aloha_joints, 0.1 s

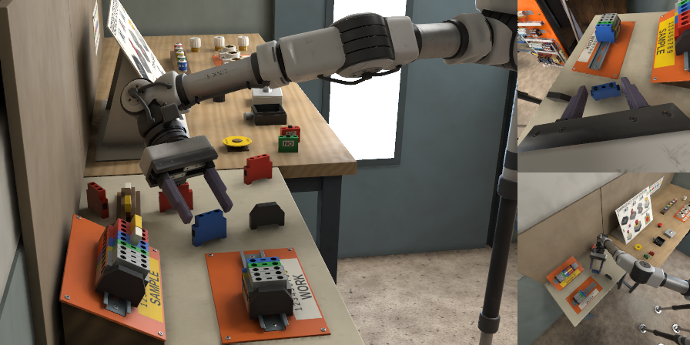R joints -34 98 120 54 105 112 -133, 803 285 52, -43 72 -55, 86 51 0, 61. Torso joints 687. Base. Camera 811 1336 539, -8 -92 -38, -100 8 1
[-0.594, 1.703, 2.092, 0.940, 1.836, 1.956, -2.320, 0.56, 0.687, 0.000, 0.000, 0.000]

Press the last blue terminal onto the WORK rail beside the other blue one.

[-0.596, 1.702, 2.092, 0.942, 1.835, 1.955, -2.322, 0.56, 0.687, 0.000, 0.000, 0.000]
